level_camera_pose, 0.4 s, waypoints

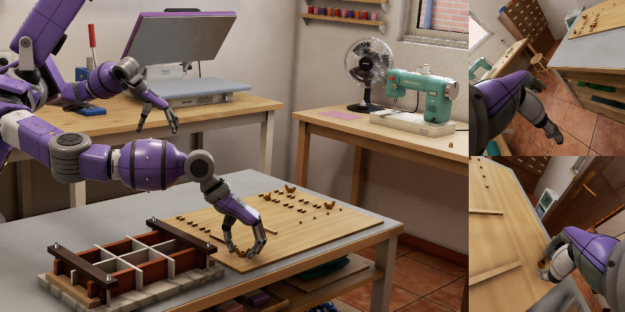R 46 624 1439, 0 100 0, 99 0 -15, 31, tips 15 24 124, 21 72 125, 4 69 124, -12 67 122. L -235 533 2189, 0 100 0, -100 0 -7, 96, tips 15 12 123, 21 -106 124, 4 -106 125, -13 -107 122. Base. Camera 654, 1 27 96, 100 -4 0
R512656610500600500599500485031t500500500i500500500m500500500r500500500 L441633797500600500400500493096t500500500i500500500m500500500r500500500 B500500500

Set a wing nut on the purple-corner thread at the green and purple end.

R512651610500600500599500485016t501509499i500490499m500499500r500498500
